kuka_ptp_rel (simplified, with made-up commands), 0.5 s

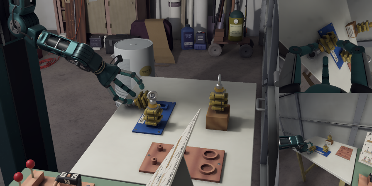R joints -4 -17 94 44 -67 16, 387 118 54, 73 24 -64, 57 -74 37, 55, tips 0 -32 152, 38 22 154, -28 16 152. Torso joints 823. Base. Camera 1071 -977 647, -47 78 -42, 87 49 -5

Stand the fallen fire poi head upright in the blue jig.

GRIP(68.9)
SET_index({index_x 14.0, index_y 7.6, index_z -2.1})
